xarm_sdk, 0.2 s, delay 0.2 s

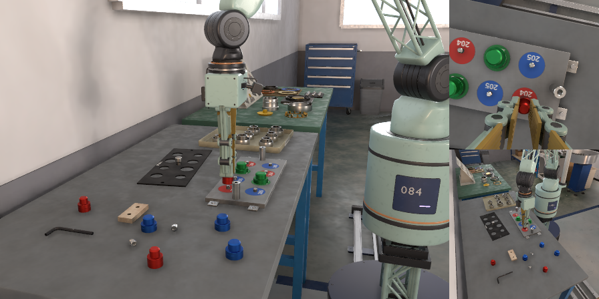R 480 -496 873, 0 0 -100, 100 9 0, 17. Base. Camera 1432 -188 1218, -91 -30 -29, -31 95 -1
arm.set_servo_cartesian([480.5, -496.3, 872.9, -180.0, -0.1, 95.1])
arm.set_gripper_position(84)
base.move(0.0, 0.0, 0.0)

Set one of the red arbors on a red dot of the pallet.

arm.set_servo_cartesian([479.9, -494.9, 864.3, -180.0, -0.1, 95.1])
arm.set_gripper_position(0)
base.move(0.1, 0.0, 0.0)
